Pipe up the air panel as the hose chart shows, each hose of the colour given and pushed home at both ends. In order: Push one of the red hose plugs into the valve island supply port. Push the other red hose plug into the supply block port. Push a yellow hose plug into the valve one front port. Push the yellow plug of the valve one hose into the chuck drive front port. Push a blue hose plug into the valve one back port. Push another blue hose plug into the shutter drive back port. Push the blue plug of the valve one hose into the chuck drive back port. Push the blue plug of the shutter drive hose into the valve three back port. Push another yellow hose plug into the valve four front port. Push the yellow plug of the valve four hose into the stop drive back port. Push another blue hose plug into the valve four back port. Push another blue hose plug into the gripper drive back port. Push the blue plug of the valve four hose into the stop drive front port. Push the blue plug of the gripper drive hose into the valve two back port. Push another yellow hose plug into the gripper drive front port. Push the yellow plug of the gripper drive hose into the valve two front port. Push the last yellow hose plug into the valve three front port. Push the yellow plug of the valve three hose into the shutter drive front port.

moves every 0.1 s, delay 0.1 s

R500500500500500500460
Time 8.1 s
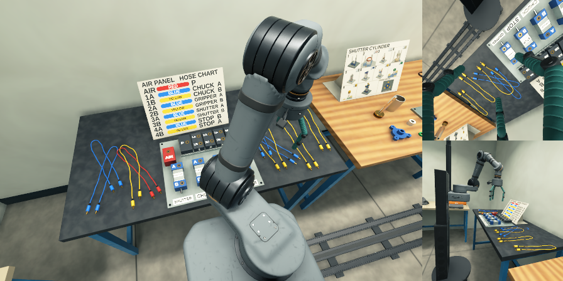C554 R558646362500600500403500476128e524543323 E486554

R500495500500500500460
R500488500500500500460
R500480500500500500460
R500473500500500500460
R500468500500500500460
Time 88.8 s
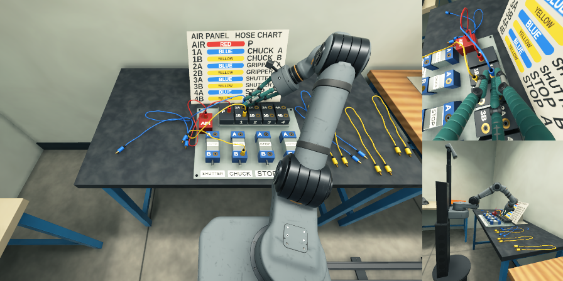C555 R537651406429570506473464589016e571567355 E500555

hold
hold
hold
R501501501499500489500
R501500500498500478500
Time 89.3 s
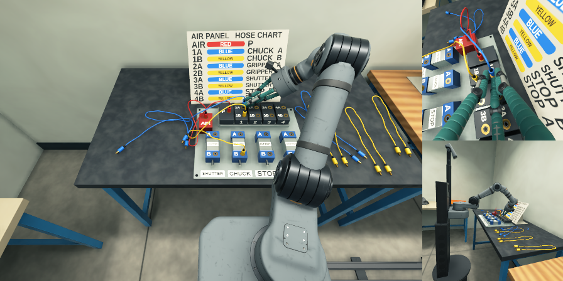C555 R537651406430571506472465590016e569565355 E500555

R500500500498500470500
R502500500497500468500
R503500500497500469500
R503501500498500474500
R503505501499500488500
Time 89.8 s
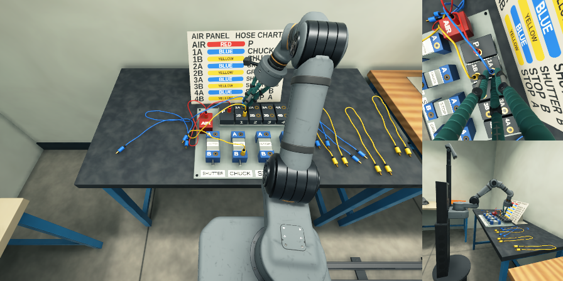C555 R536650406474596502460487591016e547556350 E500555

R504508501500500501500
R505512501501500505500
R504513501
R502512501
R502508501
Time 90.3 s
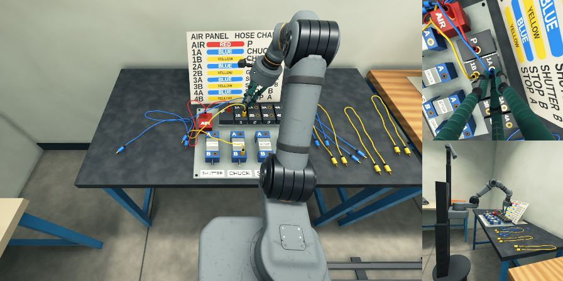C555 R536652406474597503460486591016e548557351 E500555

R502504501
R502500501
hold
hold
R502500500
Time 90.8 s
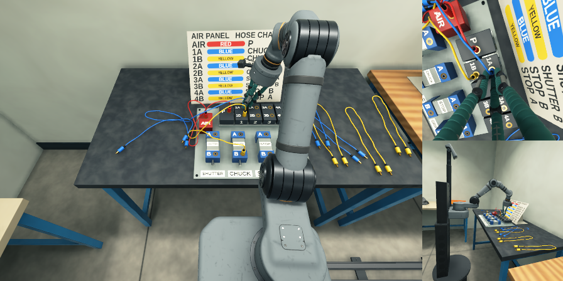C555 R536652406475597503459487590016e548556350 E500555

R502500500500500500510
hold
hold
hold
R499498500
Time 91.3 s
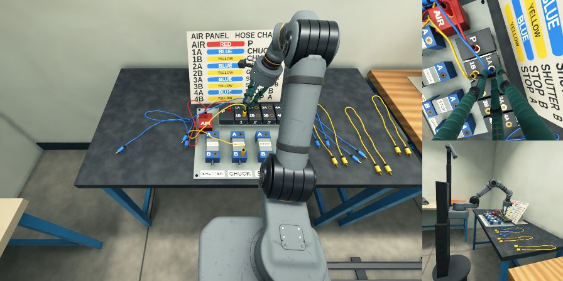C555 R537652406475597503459487590026e548557350 E500555

R501491500
R503482500500500500505
R504471499500498499500
R500462498500497498500
R492456494499494496500
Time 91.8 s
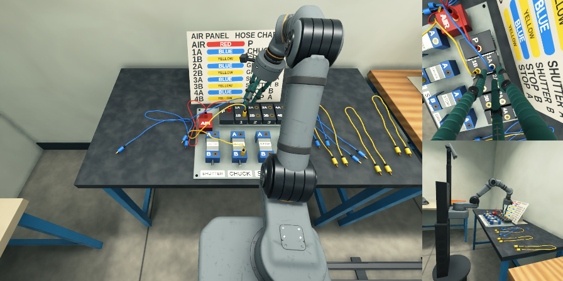C555 R538642406476597503458487590032e548553347 E500555

R482456488499491494500
R467469480499488493500
R455484474500486492500
R450495471500485491500
R449498470500485491500
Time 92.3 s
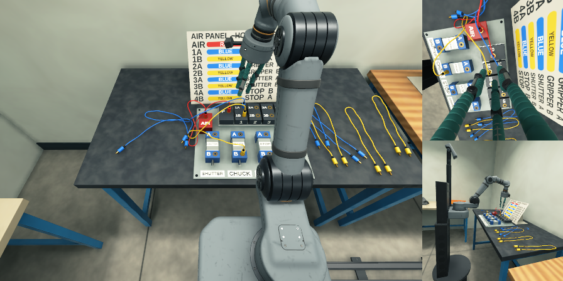C555 R522626396488599500440493579031e534547337 E500555

R450499470501486492500
R450499471502486492500
R450499470502486492500
R449500470502486492500
R450501471503486492500
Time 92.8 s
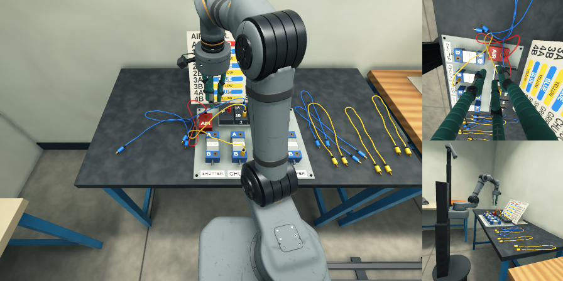C555 R495625380504600502420502561031e515544325 E500555

R452504472503487493500
R460512476503488494500
R470521482503490495500
R482526490502493497500
R490527494501495498500
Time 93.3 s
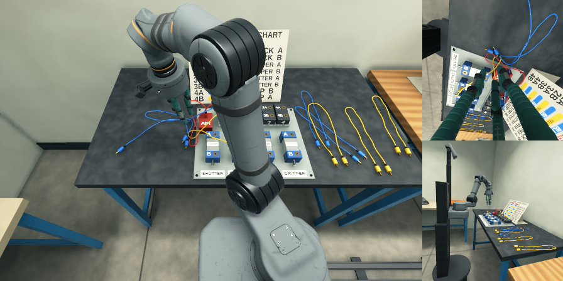C555 R473632368515598511410509542031e501544319 E500555

R495522497501497499500
R497515498501498500500
hold
R500502499
hold
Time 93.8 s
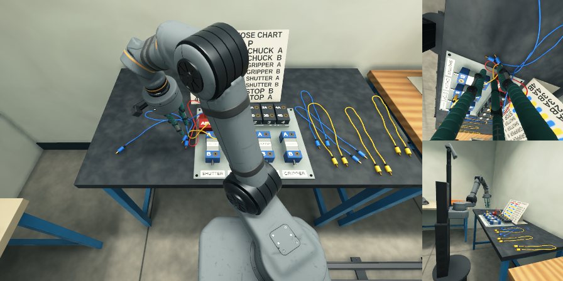C555 R471640366516598512408510538031e498545320 E500555

hold
R501503501502495499500
R502508502503489497500
R503514502505483495500
R504518502507479493500
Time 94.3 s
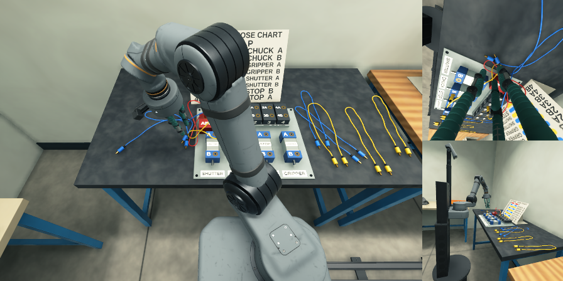C555 R471643367517597517405512528031e497545318 E500555

R505520501509477493500
R505520502510476494500
R505517501509479496500
R504514501507483497500
R503510501505487498500
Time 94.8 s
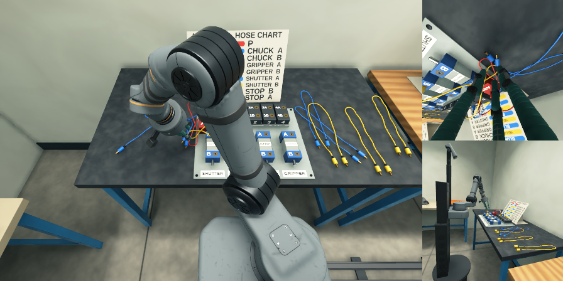C555 R474653368516590540403521490031e496545315 E500555

R501507500503491499500
R500504500501495500500
hold
R501500500500500500500
hold
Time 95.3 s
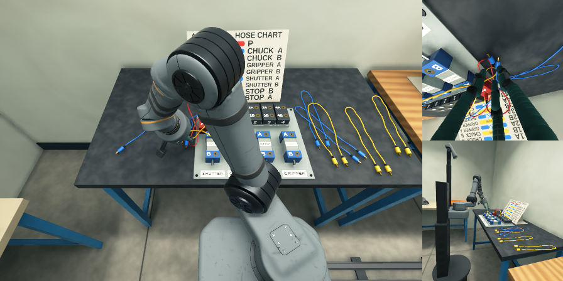C555 R474656368512588545405523480031e496545314 E500555

hold
R500507495504502499494
R499514490508503498500
R498518488509502497500
R498520489508502497500
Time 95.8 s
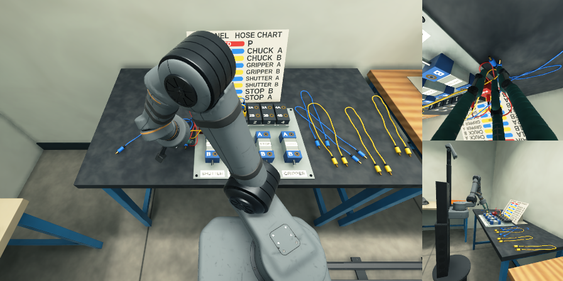C555 R474660365515584551405527484025e488548313 E500555

R499518493505502499500
R500514497
R501508499500500500500
hold
hold
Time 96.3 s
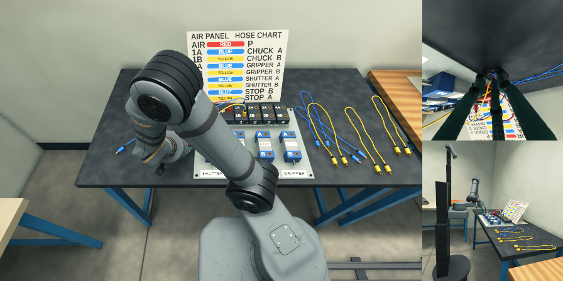C555 R473666363518580557405529488025e481552313 E500555

R500503501
R499500502
R500499505
R500500509
R501500510
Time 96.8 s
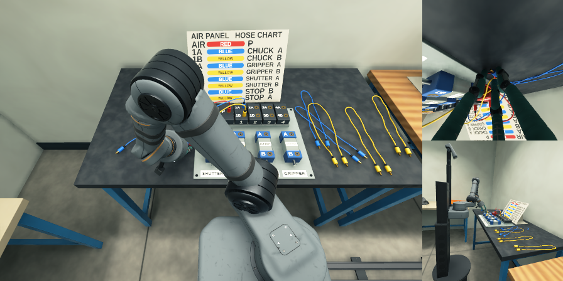C555 R474666364518581556405530488025e482552314 E500555

R501500509500500500475
R500501505
R499502500e495500500
hold
hold
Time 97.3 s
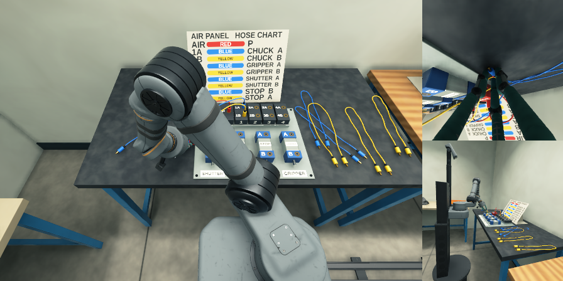C555 R473666366518581556405529488018e481552315 E500555

hold
hold
hold
hold
R500497493
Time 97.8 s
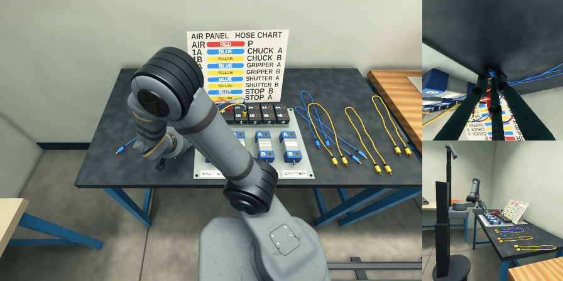C555 R474666366518581556405529488017e481552315 E500555

R497494485500501500500
R486494481500506500500
R473496481500511500500
R460498483500517499500
R453499484500520499500
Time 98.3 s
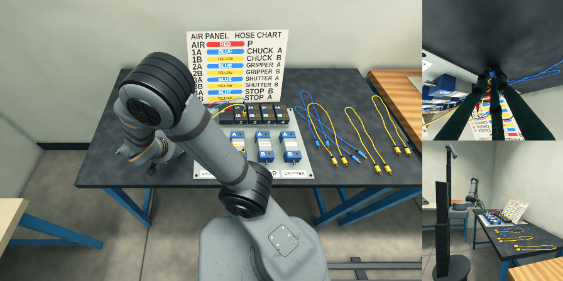C555 R465664358524581554404529499017e472554308 E500555

R454500485500519500500
R458500487501517501500
R465502490501514501500
R472504491500511501500
R481506493500507501500
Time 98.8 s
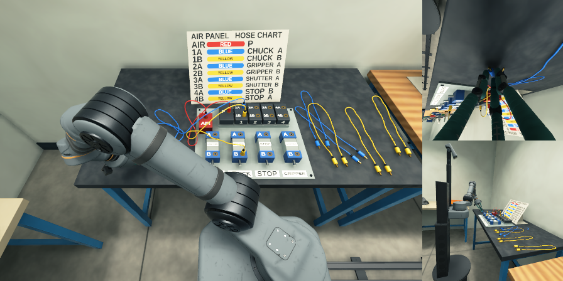C555 R443664351541581542410530530017e454567306 E500555

R488506495501504501515
R494504497
R498501499500500500500
hold
hold
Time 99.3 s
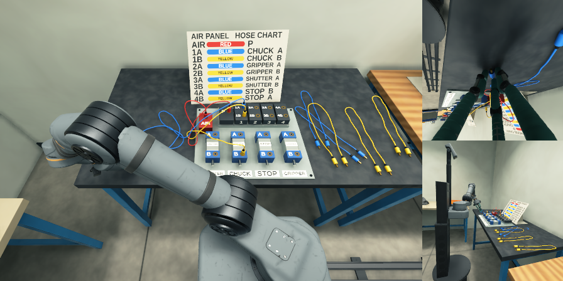C555 R439666349543581540411530536030e451570305 E500555

hold
hold
hold
R500493501
R500485501499500501500
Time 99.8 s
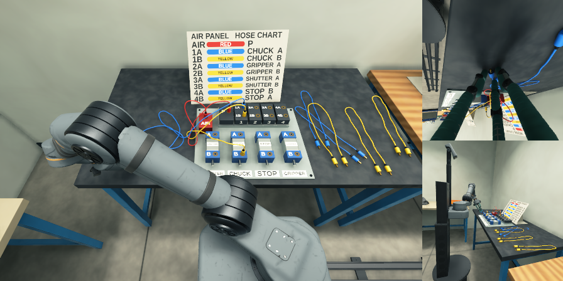C555 R439665349543581540411530535031e452569305 E500555

R502479504496500505500
R505477507492500509500
R508478510488500513500
R508481510487501514500
R507485509488501512500
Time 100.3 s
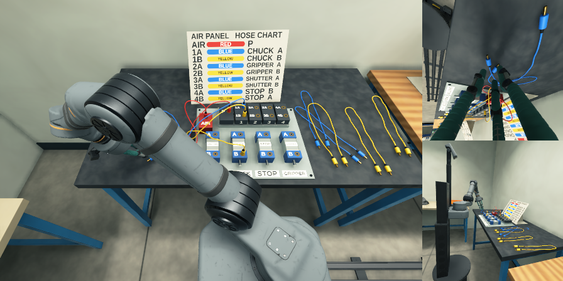C555 R441654353527592527407518532032e467557311 E500555

R505489507490500510500
R504492505492500508500
R503494504494500506500
R502497502
R500499501
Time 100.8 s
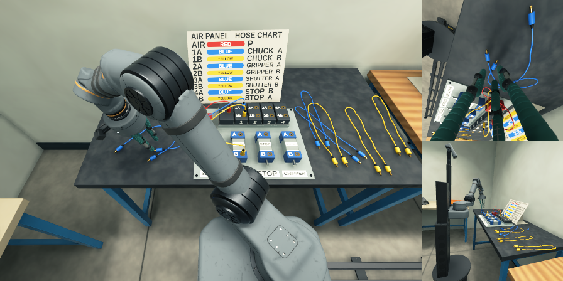C555 R444649356515598514405510530032e478552316 E500555

hold
hold
R501499501499495500500
R501499501499489501500
R501499502499484502500
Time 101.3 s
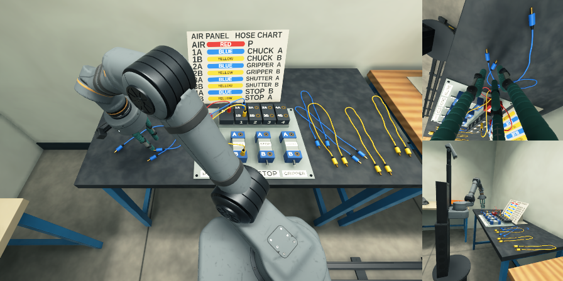C555 R444649356513598515403510522032e479552316 E500555

R501498502498479502500
R501497503497473501500
R501497504497469501500
R501496504496468501500
R501496503496468501500
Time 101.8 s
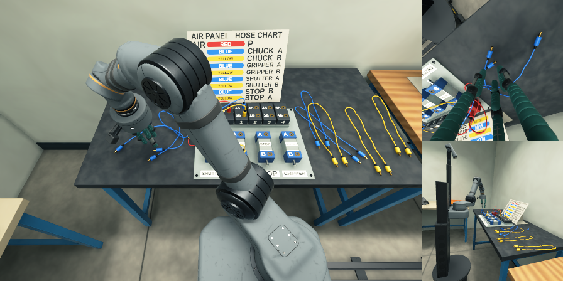C555 R444648358504599514405508471032e486549317 E500555

R501497503496467501500
R501497503496467500500
R501497503497467500500
R501498502498467500500
R501499501501467501500
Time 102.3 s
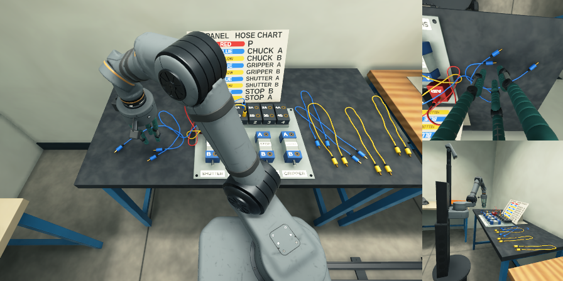C555 R445646359496600508440504420032e491549321 E500555

R502501502503468502500
R502502501504468504500
R502502501504468505500
R503501501504468506500
R503502501504468506500
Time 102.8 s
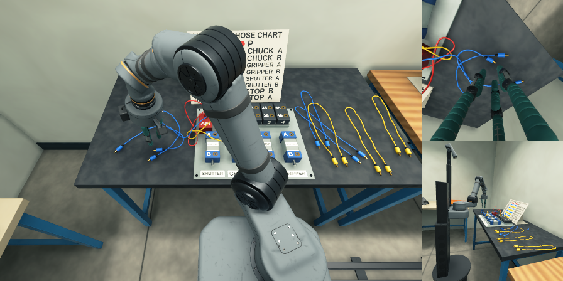C555 R446647360483598510496510401032e500547321 E500555

R503502501503468507500
R503503501501468508500
R503506501501472510500
R502508501500477512500
R502512500499483513500
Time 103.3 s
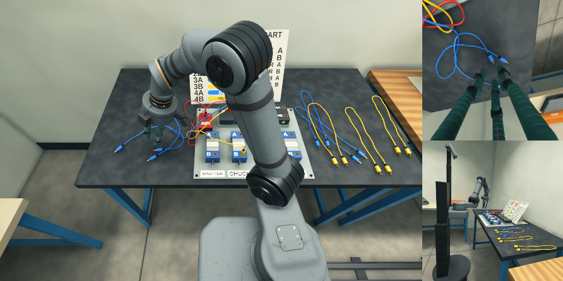C555 R447650360465594500546518413032e510548327 E500555

R501514500499488514500
R501512500499493512500
R501508500499496509500
R500504500499498505500
hold
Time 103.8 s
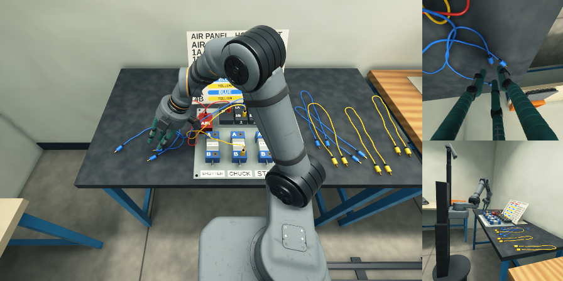C555 R448655360449586494553526419032e517553333 E500555

hold
hold
R501507500499500505500
R501514500499500509500
R503520501499501510500
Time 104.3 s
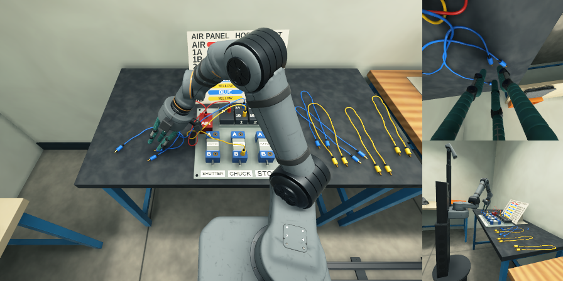C555 R448658360444582493552528419032e519556335 E500555

R502521501499501510500
R501519500499501507500
R501514500
R500508500
hold
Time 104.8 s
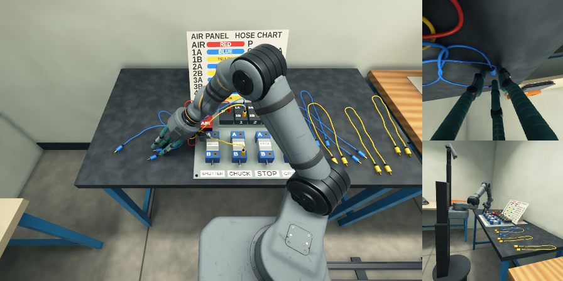C555 R448666360436576493548532418031e521564339 E500555

hold
hold
hold
hold
R500504501500500499468e501504499
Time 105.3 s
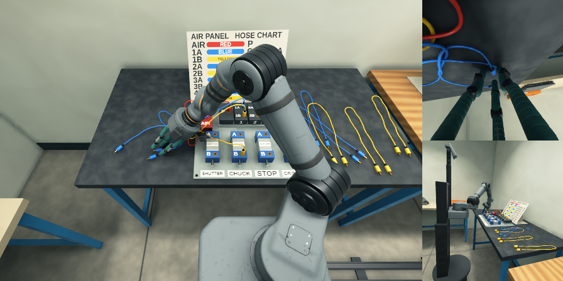C555 R448666360436576493547532418031e521564338 E500555

R501503501e503505498
hold
hold
hold
hold
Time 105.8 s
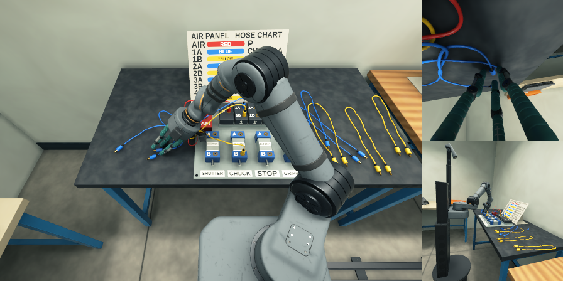C555 R449665360436576492548532418031e522565338 E500555

hold
R500503501
hold
hold
hold
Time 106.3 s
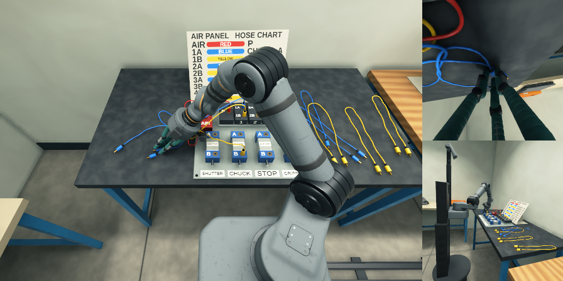C555 R449666360436577493548532418017e522565338 E500555

hold
hold
hold
hold
hold
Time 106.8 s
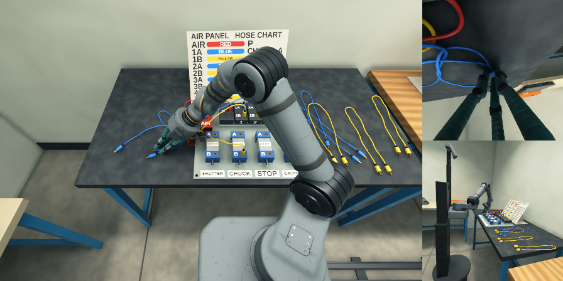C555 R449666360436577493548532418016e522565338 E500555

hold
R500492500501500498500
R501482500501500495500e500484492
R501470500501500492500e499474488
R501460500500500490500
